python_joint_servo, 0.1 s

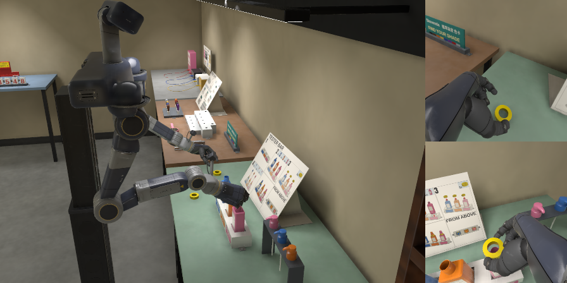R joints -7 -15 0 111 7 -42 49, 453 -110 1040, 34 59 -73, 87 -50 0, 25, tips 16 19 125, 15 74 126, 6 43 71, -10 40 63, -21 40 57. L joints 95 53 -118 57 -7 16 122, 463 482 918, 50 -51 -70, -71 -70 0, 37, tips 15 -11 124, 15 -82 126, 6 -44 75, -10 -40 66, -21 -39 60. Torso joints 793. Base. Camera 126 -1352 1797, 17 91 -38, 98 -18 -1
right.servo_j([-0.118, -0.263, 0.000, 1.944, 0.120, -0.739, 0.856])
right.gripper.move(0.025)
right.move_thumb(0.016, 0.019, 0.125)
right.move_index(0.015, 0.074, 0.126)
right.move_middle(0.006, 0.043, 0.071)
right.move_ring(-0.010, 0.040, 0.063)
right.move_little(-0.021, 0.040, 0.057)
left.servo_j([1.656, 0.921, -2.058, 0.998, -0.126, 0.273, 2.134])
left.gripper.move(0.037)
left.move_thumb(0.015, -0.011, 0.124)
left.move_index(0.015, -0.082, 0.126)
left.move_middle(0.006, -0.044, 0.075)
left.move_ring(-0.010, -0.040, 0.066)
left.move_little(-0.021, -0.039, 0.060)
torso.move(0.793)
base.move(0.000, 0.000, 0.000)

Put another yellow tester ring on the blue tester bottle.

right.servo_j([-0.117, -0.260, 0.007, 1.917, 0.133, -0.717, 0.842])
right.gripper.move(0.022)
right.move_thumb(0.016, 0.021, 0.125)
right.move_index(0.015, 0.071, 0.125)
right.move_middle(0.006, 0.043, 0.072)
right.move_ring(-0.010, 0.040, 0.064)
right.move_little(-0.021, 0.040, 0.058)
left.servo_j([1.613, 0.870, -2.019, 0.931, -0.128, 0.286, 2.104])
left.gripper.move(0.036)
left.move_middle(0.006, -0.043, 0.074)
